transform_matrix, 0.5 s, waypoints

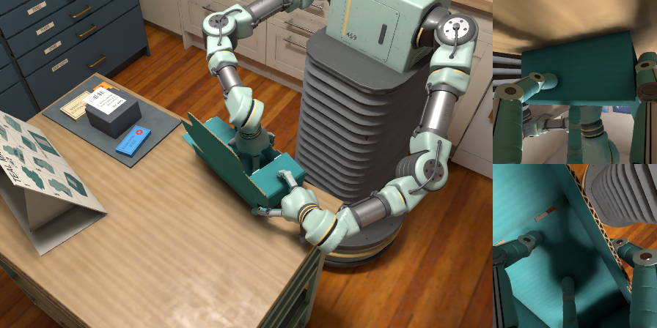R 483 -53 23, -24 -9 -97, -42 91 2, 78, tips 0 -54 146, 33 25 146, -43 12 142. L 542 100 69, -33 -83 -44, 91 -16 -38, 90, tips 0 90 144, 30 -17 146, -29 -17 147. Base. Camera 1103 551 1031, -44 -46 -77, -71 70 -1
right matrix: -0.877 -0.416 -0.240 0.483 -0.407 0.909 -0.092 -0.053 0.257 0.017 -0.966 0.023; gripper: 0.078; thumb: 0.000 -0.054 0.146; index: 0.033 0.025 0.146; middle: -0.043 0.012 0.142
left matrix: -0.245 0.911 -0.331 0.542 0.531 -0.160 -0.832 0.100 -0.811 -0.380 -0.445 0.069; gripper: 0.090; thumb: 0.000 0.090 0.144; index: 0.030 -0.017 0.146; middle: -0.029 -0.017 0.147
base: 0.000 0.000 0.000

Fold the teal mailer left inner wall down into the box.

right matrix: -0.870 -0.413 -0.267 0.480 -0.397 0.911 -0.114 -0.057 0.291 0.007 -0.957 0.013; gripper: 0.063; index: 0.022 0.020 0.143; middle: -0.044 0.015 0.146
left matrix: -0.246 0.910 -0.334 0.537 0.529 -0.163 -0.833 0.098 -0.812 -0.382 -0.441 0.069; gripper: 0.086; thumb: 0.000 0.085 0.146; index: 0.030 -0.017 0.147; middle: -0.030 -0.017 0.147
